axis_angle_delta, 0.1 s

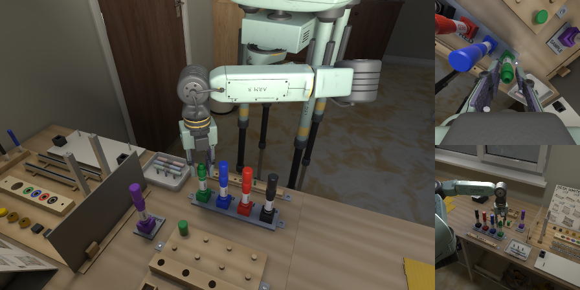R 629 23 870, 0 0 -100, 76 -65 0, 32. Base. Camera 1020 357 1355, -64 -46 -62, -57 82 -2

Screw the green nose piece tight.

position: 0.0 0.0 0.0; rotation: 0.00 0.00 1.00 30.0
